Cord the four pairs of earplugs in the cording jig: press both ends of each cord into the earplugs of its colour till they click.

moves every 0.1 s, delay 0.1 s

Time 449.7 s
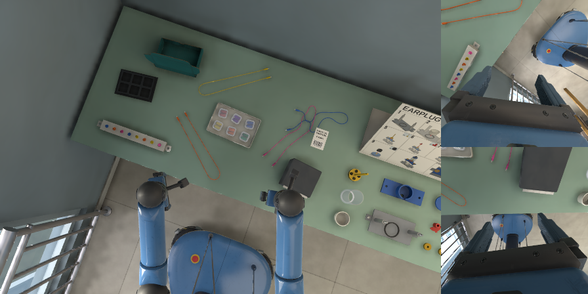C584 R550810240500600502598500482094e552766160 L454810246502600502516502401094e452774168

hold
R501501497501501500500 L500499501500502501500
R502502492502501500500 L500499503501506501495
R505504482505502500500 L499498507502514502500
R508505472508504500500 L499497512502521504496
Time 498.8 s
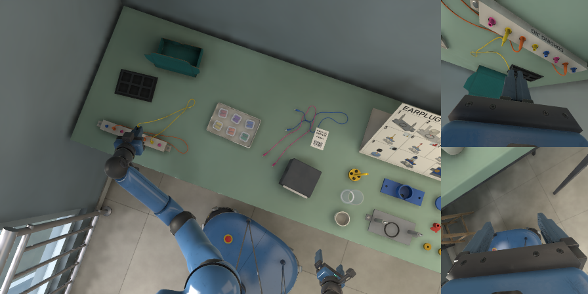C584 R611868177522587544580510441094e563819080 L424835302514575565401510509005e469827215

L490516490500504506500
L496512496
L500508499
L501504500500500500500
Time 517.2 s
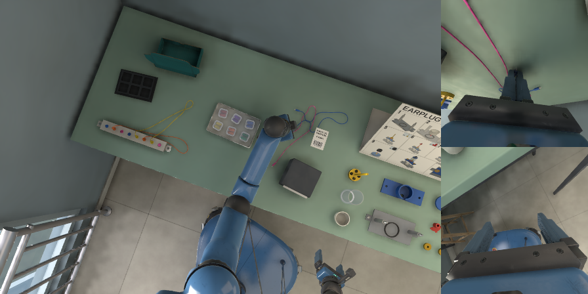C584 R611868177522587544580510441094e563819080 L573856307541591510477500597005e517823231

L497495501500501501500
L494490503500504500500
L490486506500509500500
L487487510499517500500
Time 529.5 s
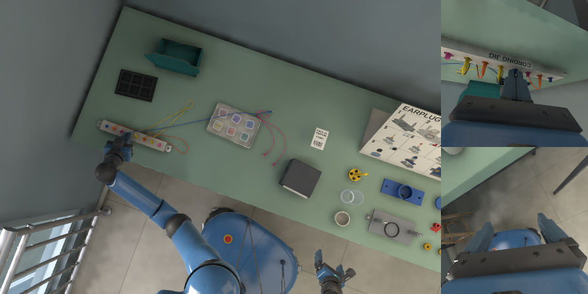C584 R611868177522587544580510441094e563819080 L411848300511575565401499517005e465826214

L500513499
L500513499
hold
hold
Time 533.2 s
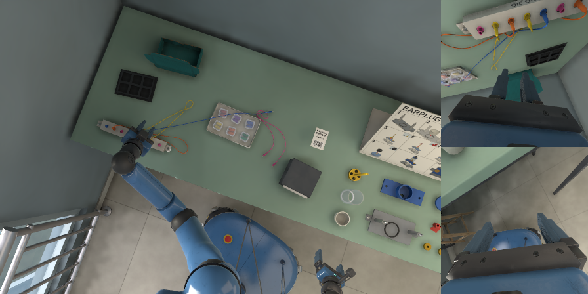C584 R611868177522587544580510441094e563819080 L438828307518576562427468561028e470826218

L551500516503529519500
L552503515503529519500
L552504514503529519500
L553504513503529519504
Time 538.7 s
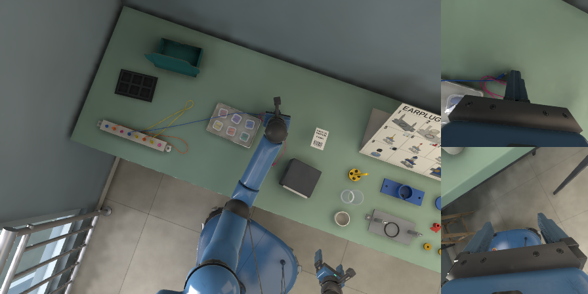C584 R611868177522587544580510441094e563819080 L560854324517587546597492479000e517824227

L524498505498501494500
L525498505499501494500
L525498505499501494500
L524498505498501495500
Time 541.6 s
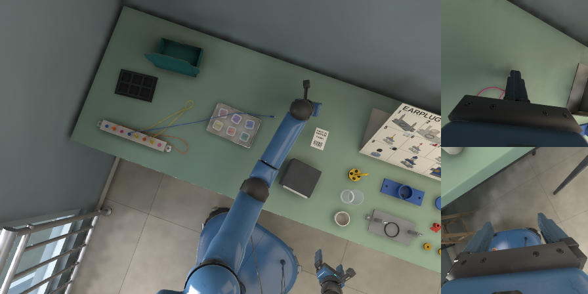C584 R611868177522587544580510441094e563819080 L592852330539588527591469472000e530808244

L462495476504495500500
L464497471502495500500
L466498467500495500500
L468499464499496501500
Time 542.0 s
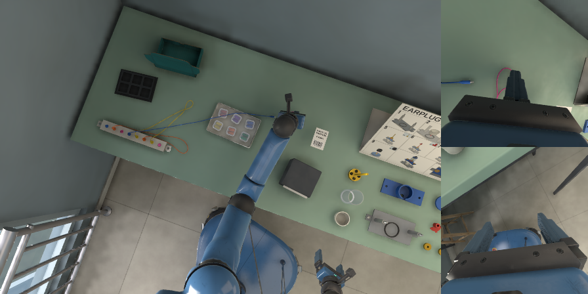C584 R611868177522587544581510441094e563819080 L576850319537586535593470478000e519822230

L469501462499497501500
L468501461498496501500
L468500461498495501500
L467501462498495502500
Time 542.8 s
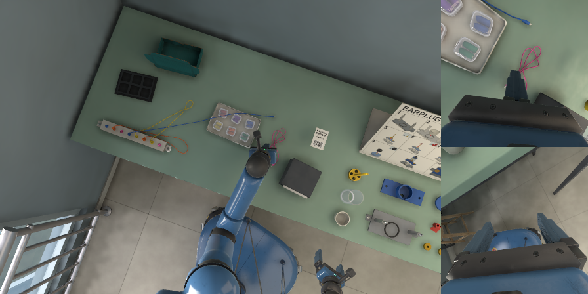C584 R611868177522587544581510441094e563819080 L546850287525590537597476495000e503835200

L457502471497488510500
L455501477498487509500
L452501483499486508500
L450501490500485507500
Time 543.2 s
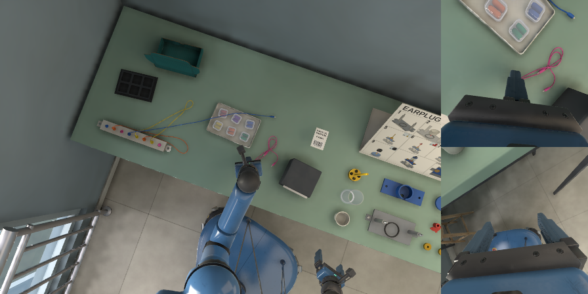C584 R611868177522587544581510441094e563819080 L527851275505593537599489513000e498836189

L449501495501484506500
L448501497502484505500
L447500497502484505500
L448500498503485505500
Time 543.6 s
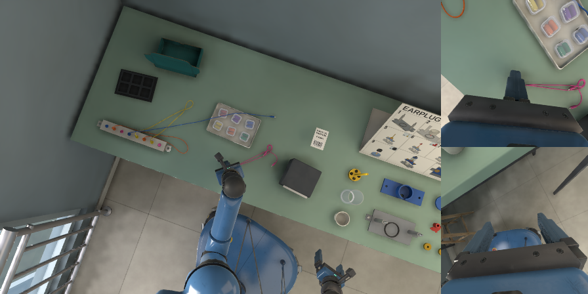C584 R611868177522587544581510441094e563819080 L505851271489592537593497535000e496835181

L450500500503486505500
L451500502502486504500
L452501504502487503500
L452501505502488503500
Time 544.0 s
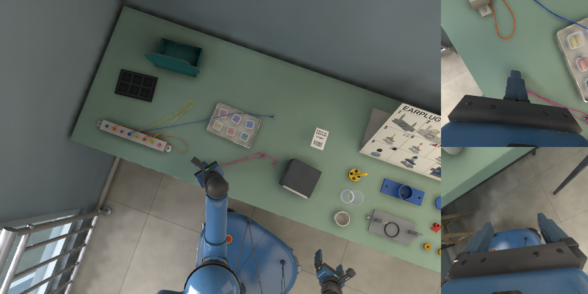C584 R611868177522587544581510441094e563819080 L483851271476590537584500555000e497835179

L453501506503488503500
L455501505502489502500
L457501505502490502500
L463503505502492502500
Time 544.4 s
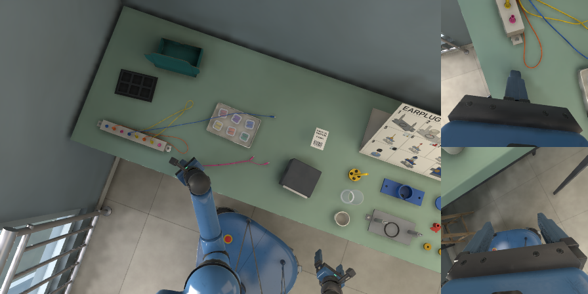C584 R611868177522587544581510441094e563819080 L463852273467588535573500568000e498835183

L471504504501494502500
L478505504500496501500
L484506504500497500500
L489504503
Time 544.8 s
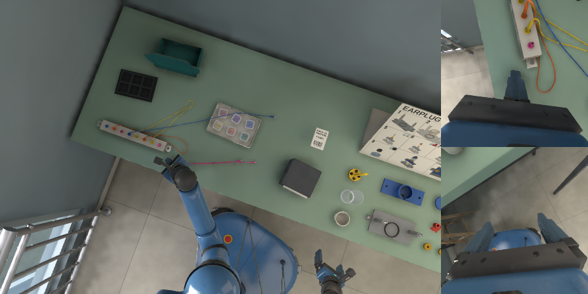C584 R611868177522587544581510441094e563819080 L450854275463587533566500575000e497836188

L493502501500499501525
L497501500
L499500500
hold
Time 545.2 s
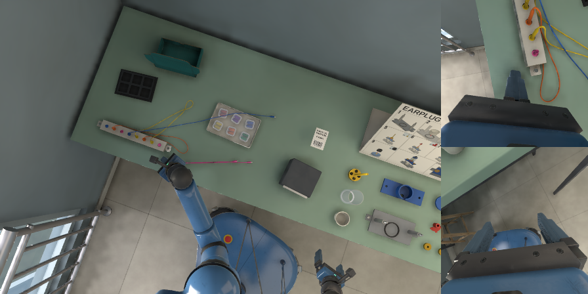C584 R611868177522587544581510441094e563819080 L446855276462587532565501576000e497836189

hold
hold
hold
hold
L500496500
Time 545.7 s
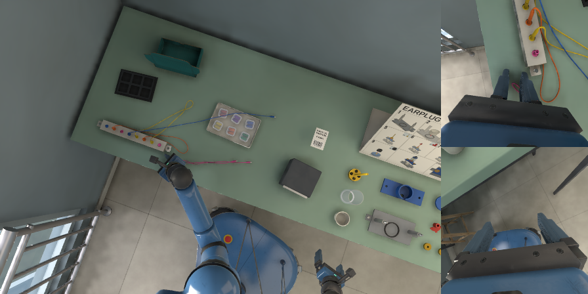C584 R611868177522587544581510441094e563819080 L446855276462587532565501576025e497836189

L501492501501499499500
L505487504503496497500
L509483507504492494503
L517480511507486489500
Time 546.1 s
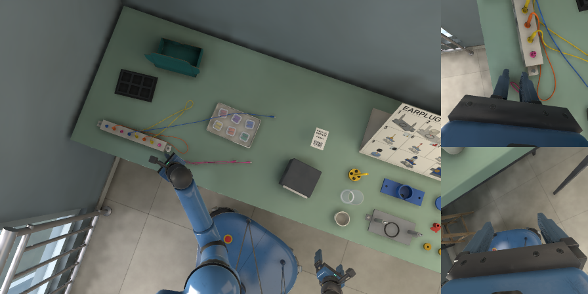C584 R611868177522587544581510441094e563819080 L447852277462587533563498578025e496836191

L524481515509481485506
L528484517510477482500
L531486519510474479503
L533489519508473478500
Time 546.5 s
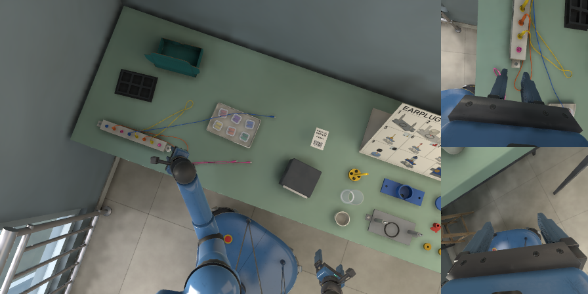C584 R611868177522587544580510441094e563819080 L457844283472590535536476590031e494835199

L533493519507473478500
L533496519506473479500
L533497519504473478505
L532498518503473478500
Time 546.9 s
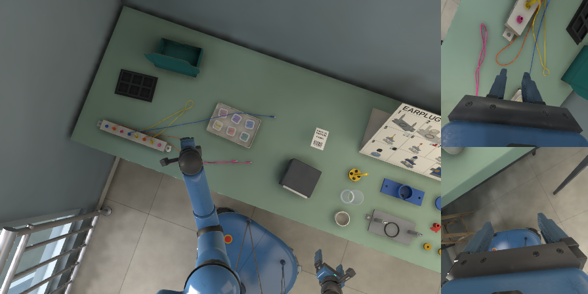C584 R611868177522587544581510441094e563819080 L472840291487592536487462592033e493833207

L532499517501473478503
L533499516500472478500
L533500515498472478500
L533500514496473478500
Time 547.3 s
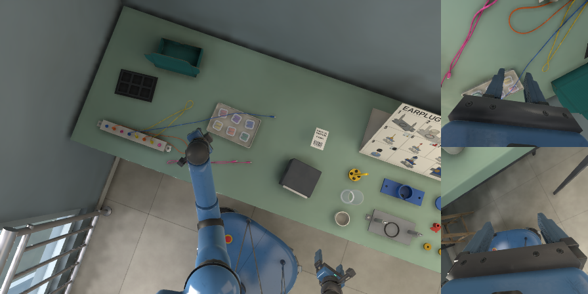C584 R611868177522587544581510441094e563819080 L486840299503593536440473575041e494832213

L532499513494473478505
L532499513492473479500
L532499512491473480500
L532499510489473481500
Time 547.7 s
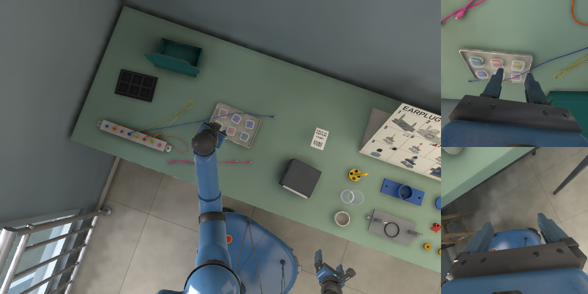C584 R611868177522587544581510441094e563819080 L501840305519593532410503544046e495830220

L532499510487473481503
L531499510486474481500
L531498509485474482500
L530497508484474483500
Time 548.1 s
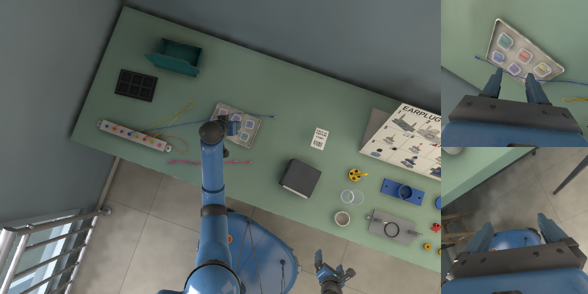C584 R611868177522587544580510441094e563819080 L515839309534591525406535502049e496827226

L530497507483474483500
L530497507482475484500
L530497507481475484500
L529498507480475484500
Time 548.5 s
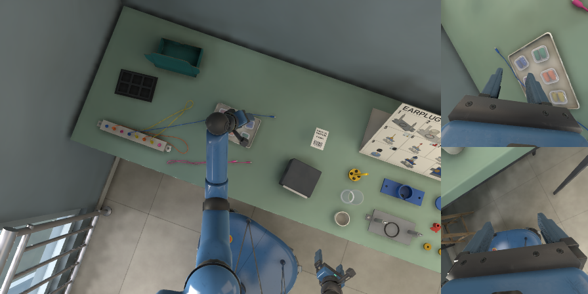C584 R611868177522587544580510441094e563819080 L529838313548586518425551457049e498825231

L528499507479476485500
L527501507479476486500
L526504507478477487500
L525507507477477487500
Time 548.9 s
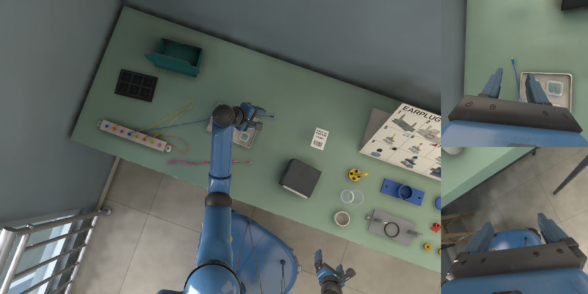C584 R611868177522587544580510441094e563819080 L541838316561578512460543419049e500822235

L524509508477477487500
L521511507479479489500
L517511505481482491500
L512508503486487494500
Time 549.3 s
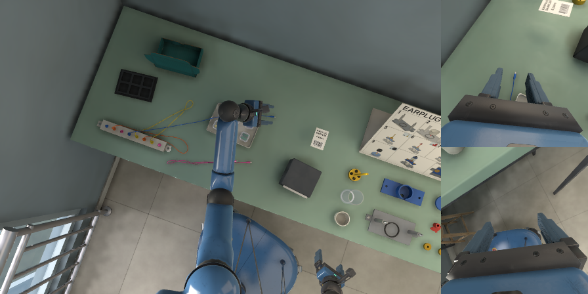C584 R611868177522587544580510441094e563819080 L552842319572569508497515401049e502821237

L507505502492493497500
L503502501497497498500
L500500500499499499500
hold
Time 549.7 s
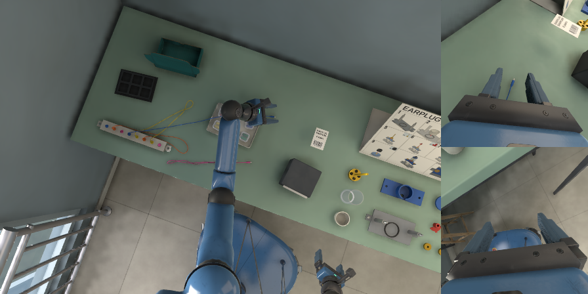C584 R611868177522587544580510441094e563819080 L556845320575566508511500401049e503821237

hold
L500503500500501500494
L501506500500502500481
L501510500500503500500
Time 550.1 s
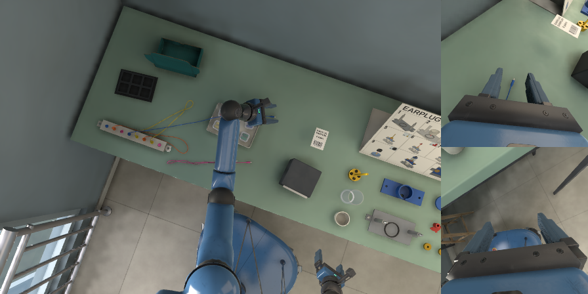C584 R611868177522587544581510441094e563819080 L556845320575566507510500401049e503821237

L501514499500504500477
L501515499501503500500
L500514500501502500500
L500511500
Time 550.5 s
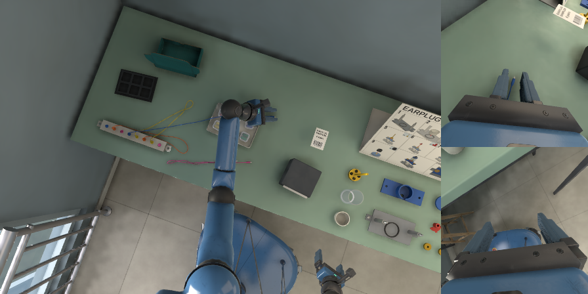C584 R611868177522587544580510441094e563819080 L556851320575566504506500400026e503820238

L500508500
L500505500
L500503500
hold
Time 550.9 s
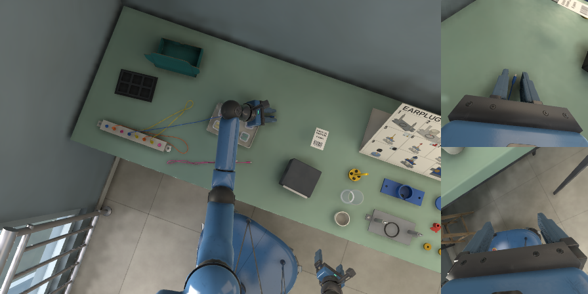C584 R611868177522587544581510441094e563819080 L556855320576565504505500400026e503820238

hold
L500503500499500501473
hold
hold
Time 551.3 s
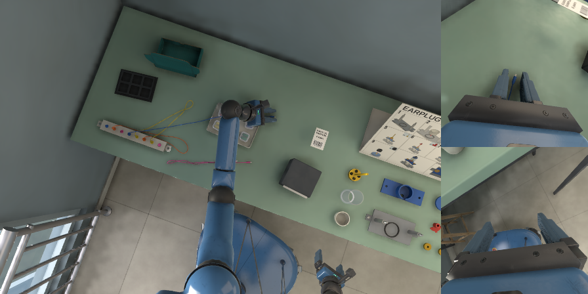C584 R611868177522587544580510441094e563819080 L556855320575566503505500400026e503820239

hold
hold
hold
hold
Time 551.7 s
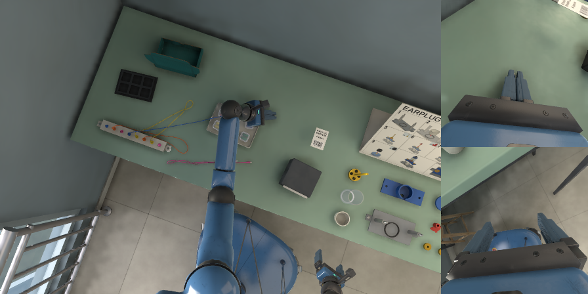C584 R611868177522587544581510441094e563819080 L556855320575566503504500400005e503820239

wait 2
L500499500
L499494500501500500500
L496482501504502500500
L491472501507504501500
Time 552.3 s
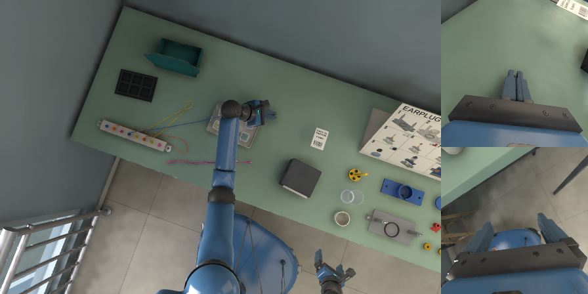C584 R611868177522587544580510441094e563819080 L556853320575566504504501400005e503820238

L484464500513507502500
L478459499518509503500
L472456499520510504500
L469456498521511505500
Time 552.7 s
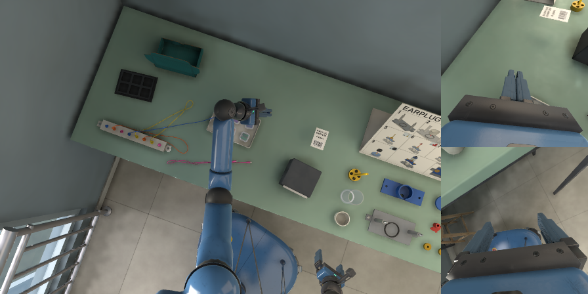C584 R611868177522587544581510441094e563819080 L548836320573567511493523403005e501821238

L467457497522511506500
L466459497523511507500
L463462498522510507500
L459465498521509508500
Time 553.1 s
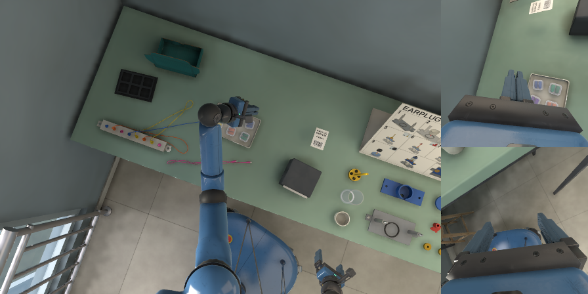C584 R611868177522587544581510441094e563819080 L532818319569568523474553419005e496820238

L455471499521508509500
L453477499520507509500
L450482499519506509500
L447486499517504509500
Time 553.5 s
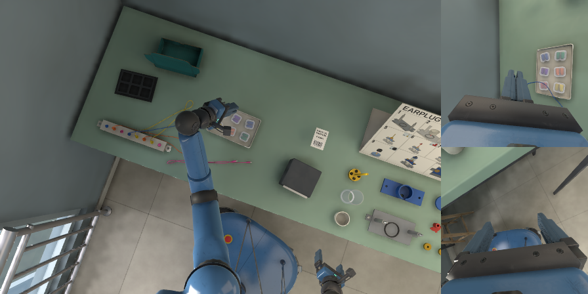C584 R611868177522587544581510441094e563819080 L512805319564568537458571443005e488819239

L446491498515503510500
L445495498514503510500
L445498498512503510500
L445499497511503511500
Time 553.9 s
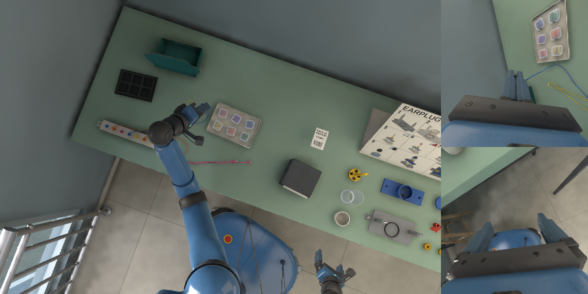C584 R611868177522587544581510441094e563819080 L491802318557567548446575461005e478819237

L445500496510503511500
L445502495509502511500
L445503494508503512500
L446504494507503513500
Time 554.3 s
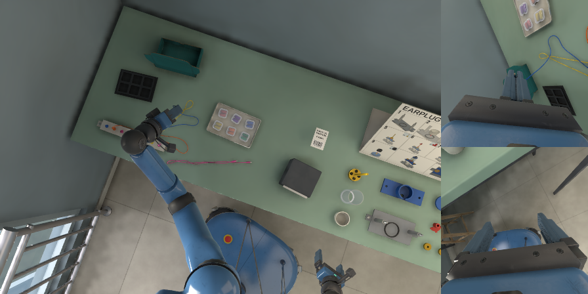C584 R611868177522587544581510441094e563819080 L463802316547567557431569476005e468818234

L446506493507504513500
L446509493506504513500
L446512493505505514500
L447515493505505515500
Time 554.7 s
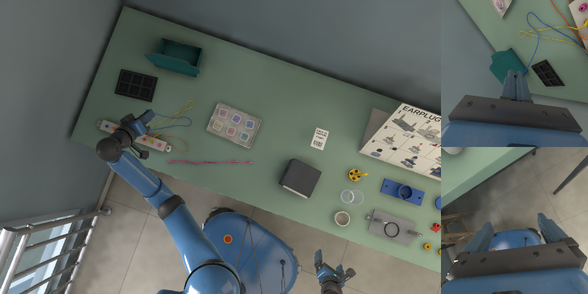C584 R611868177522587544581510441094e563819080 L439806313538570561418556488005e460815231

L449520494505506515500
L451524495504506515500
L453527495504506516500
L454531496504506516500
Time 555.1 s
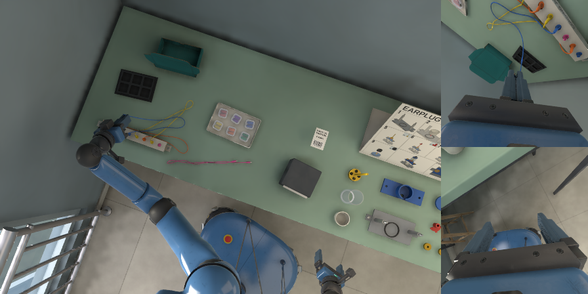C584 R611868177522587544581510441094e563819080 L416815310528573563407536499005e453813228

L455533497503507517500
L457534497503507517500
L462534496503506515500
L469533497502506513500
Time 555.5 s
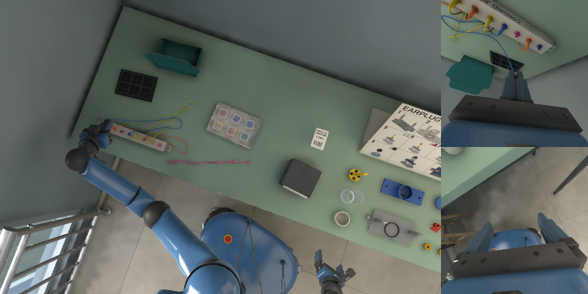C584 R611868177522587544581510442094e563819080 L397830309517575564401513511005e448811226

L479528498501504510500
L489523499500502506500
L496516499500501503500
L499509500
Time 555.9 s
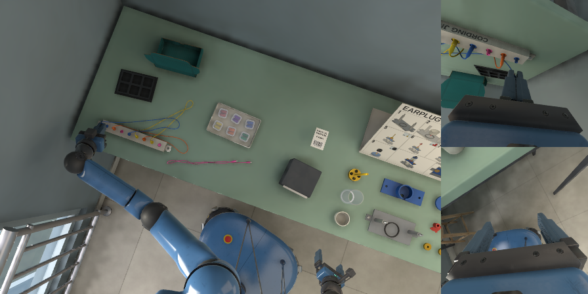C584 R611868177522587544581510441094e563819080 L389842308511576565401500517005e446811224

L500504500
L501501500
hold
hold
hold
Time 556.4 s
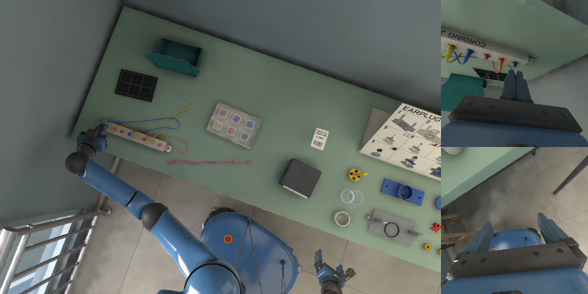C584 R611868177522587544581510441094e563819080 L389843308511575565401500517005e447811224

L500501500
L500504500
L500507500
L501509500
L500508500
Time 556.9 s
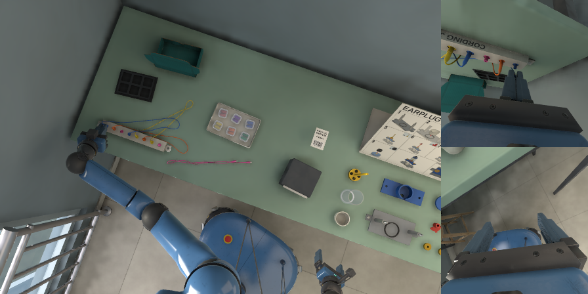C584 R611868177522587544581510441094e563819080 L389845308511575565401500517005e447811224

L500508500
L500508499
L500510498
L500512499
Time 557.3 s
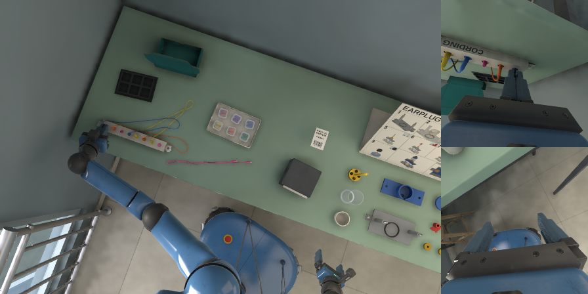C584 R611868177522587544580510441094e563819080 L389848308511575566401499517005e447812223

L500515499
L500516499
L500516499
L501516499
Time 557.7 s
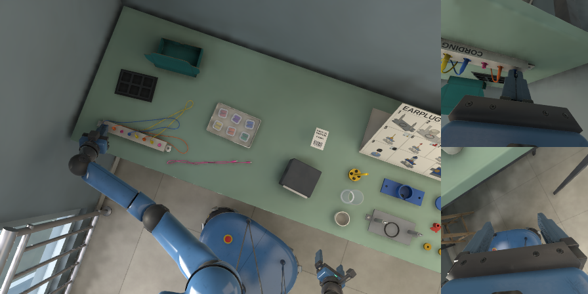C584 R611868177522587545580510441094e563819080 L389848308511573567401499517005e447812223

hold
hold
hold
L500511499
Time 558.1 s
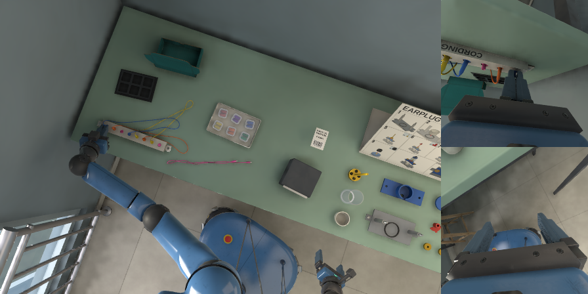C584 R611868177522587544580510441094e563819080 L388849308511573567401499517005e447812223

L500507499
L500504500
L500502500497500500515
L500501500
